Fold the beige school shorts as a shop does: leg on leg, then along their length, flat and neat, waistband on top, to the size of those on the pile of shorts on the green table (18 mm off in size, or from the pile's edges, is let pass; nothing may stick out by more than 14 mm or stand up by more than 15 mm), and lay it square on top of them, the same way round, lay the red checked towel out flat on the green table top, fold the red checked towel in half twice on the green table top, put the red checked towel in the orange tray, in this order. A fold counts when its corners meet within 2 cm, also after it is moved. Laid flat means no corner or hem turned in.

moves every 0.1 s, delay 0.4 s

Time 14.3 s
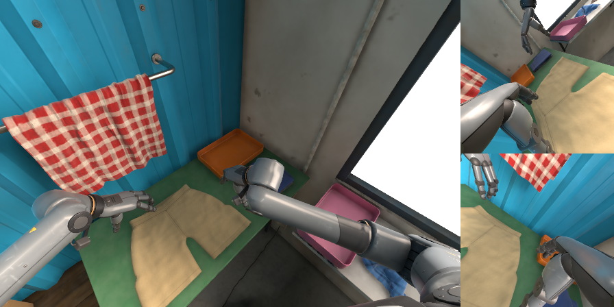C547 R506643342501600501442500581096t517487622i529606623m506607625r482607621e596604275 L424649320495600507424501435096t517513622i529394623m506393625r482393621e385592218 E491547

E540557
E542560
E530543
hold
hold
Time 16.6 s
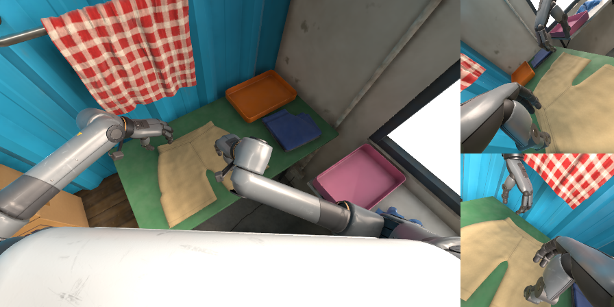C562 R497646322500600501453499588046t517515624i526577625m506578625r485578621e587611257 L438651340498600509414503449044t517485624i526424625m506424625r485424621e385588245 E502562

R469512475499497501500t500499500i500502500 L495509505t500490498i500504499m500503499
R471512476500497500500 L495509505501500499500t499503500i500496500m500499500
R473511477500497500500 L494509505
R474511478500497501500 L495509504500499499500
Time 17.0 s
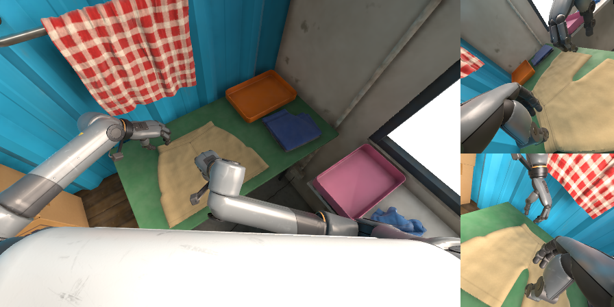C562 R482652310501600501449500586039t517519624i526573625m506576624r485575621e577615256 L435655342500600509414505449031t517477624i526431625m506429624r485429621e386590245 E502562

R476511479500497501500 L495508504500499499500
R479511480500497500500e486501499 L495508505
R481510482500497500500 L496508505501500499500
R482509484500497501500 L496508504
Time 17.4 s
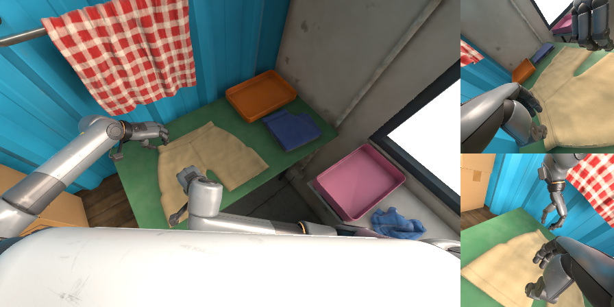C562 R469657300501600500445500584040t517518624i526575625m506575625r485575621e568618254 L433659345501599510414506449028t517475623i526431624m506430624r485429621e388591247 E502562

R484510484499498501500 L496507504500499499500
R487509485500498500500 L497506504
R489508487500498500500 L497506504500500499500
R490508489500498500500 L497506503501500499500
